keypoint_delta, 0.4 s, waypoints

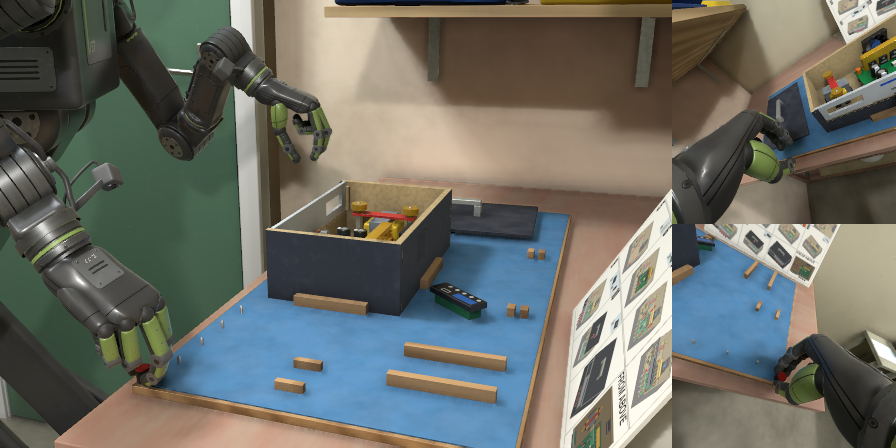R -202 361 691, 9 99 14, 86 0 -50, 9, tips 15 33 125, 24 57 126, 7 59 126, -10 40 62, -21 39 57. L -56 253 1261, 17 98 -2, -98 18 10, 18, tips 15 -31 124, 24 -63 126, 6 -63 125, -10 -40 66, -22 -39 59. Base. Camera 390, 0 29 96, 100 1 0

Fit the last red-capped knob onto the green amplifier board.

R501491499509500496493501505t501508498i499497499m500496498r500501497l500501497 L500500500500500500500500500t500500500i500500500r500500500l500500500 B500500500
